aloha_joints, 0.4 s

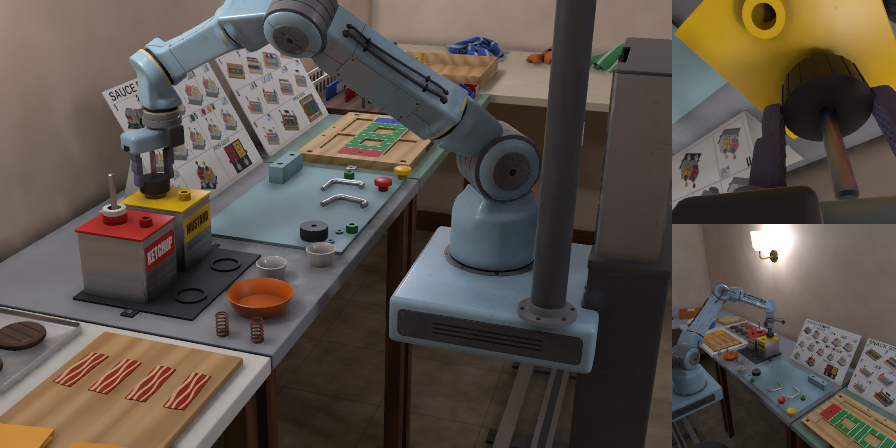R joints -32 49 -44 81 15 75 166, 649 81 157, 1 0 -100, 42 91 0, 53. Torso joints 513. Base. Camera -178 1432 688, 32 -87 -38, -94 -34 -1
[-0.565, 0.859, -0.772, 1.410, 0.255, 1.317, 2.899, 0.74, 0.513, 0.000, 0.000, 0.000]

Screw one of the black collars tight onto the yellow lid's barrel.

[-0.569, 0.873, -0.797, 1.399, 0.276, 1.349, 2.800, 0.88, 0.513, 0.000, 0.000, 0.000]
